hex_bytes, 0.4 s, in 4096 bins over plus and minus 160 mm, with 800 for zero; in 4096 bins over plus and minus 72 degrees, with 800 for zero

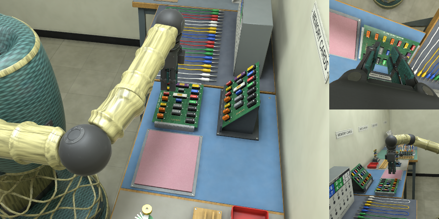R 16 776 941, 0 100 0, 17 0 99, 30. Camera 911, 0 69 72, 100 0 0

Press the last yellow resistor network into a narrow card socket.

7A98187F38007F7802257
